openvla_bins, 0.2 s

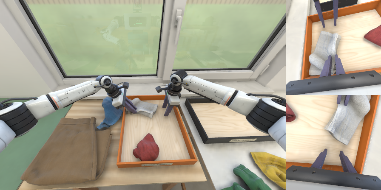R 144 97 656, -7 68 73, -4 -73 68, 54. L -53 94 645, 51 60 62, 4 70 -71, 14. Base. Head 0 41. Camera 530, 0 -75 -66

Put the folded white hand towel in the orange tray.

128 128 128 128 128 128 107 122 128 128 128 125 131 28 128 128 128 128 128
